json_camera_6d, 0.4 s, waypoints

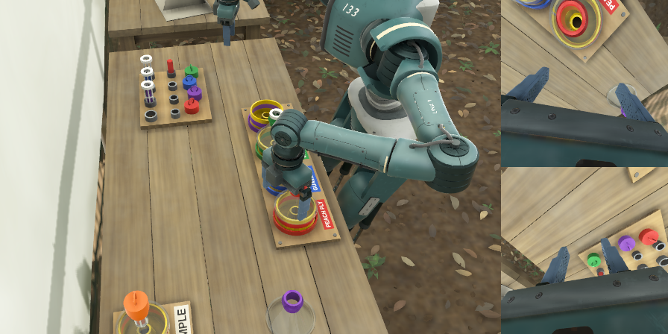R -67 -412 1637, -1 70 71, -18 70 -69, 53. L 76 70 1167, 0 70 72, 62 57 -55, 110. Base. Camera 1053, 0 -70 -71
{"right": {"position": [-0.067, -0.412, 1.637], "rotation": [0.983, 0.140, -0.120, -0.184, 0.698, -0.692], "gripper": 0.053}, "left": {"position": [0.076, 0.070, 1.167], "rotation": [0.788, -0.439, 0.431, 0.616, 0.567, -0.548], "gripper": 0.110}, "base": [0.000, 0.000, 0.000]}

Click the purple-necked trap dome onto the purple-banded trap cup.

{"right": {"position": [-0.067, -0.411, 1.637], "rotation": [0.983, 0.141, -0.120, -0.184, 0.697, -0.693], "gripper": 0.053}, "left": {"position": [0.085, 0.199, 1.087], "rotation": [0.781, -0.442, 0.442, 0.625, 0.556, -0.548], "gripper": 0.110}, "base": [0.000, 0.000, 0.000]}
